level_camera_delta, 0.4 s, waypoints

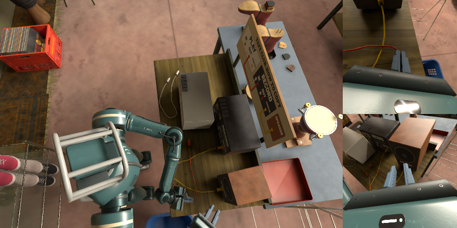R 189 942 -98, 53 56 63, 76 0 -65, 21. L 109 1181 -70, 73 67 -14, -18 0 -98, 2. Base. Camera 1215, 0 94 35, 100 0 0

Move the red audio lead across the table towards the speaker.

R500501500500501500500 L500509495500500500498 B500500500
